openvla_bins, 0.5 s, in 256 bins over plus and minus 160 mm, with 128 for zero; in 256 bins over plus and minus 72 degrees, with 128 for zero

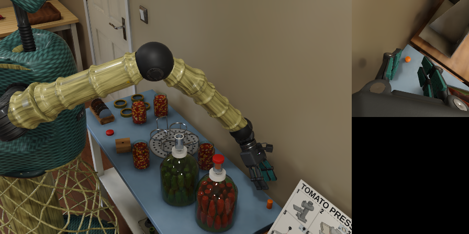R 344 247 1471, 44 89 15, -64 43 -64, 52. Camera 1911, -2 -83 -56

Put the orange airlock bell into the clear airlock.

147 158 135 127 133 130 118
